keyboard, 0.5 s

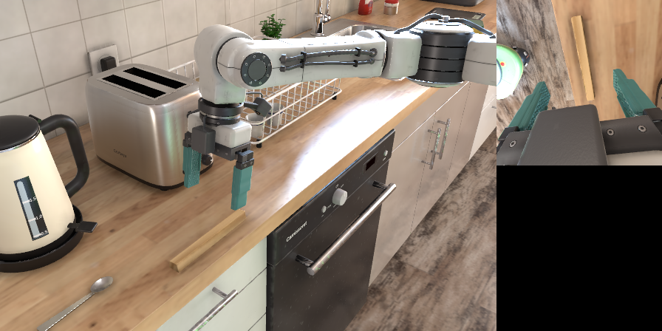R -62 450 657, -11 98 -14, -78 0 62, 94. Camera 563, -1 52 85, 100 1 0

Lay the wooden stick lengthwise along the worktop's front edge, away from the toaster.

> d8 r28 s1
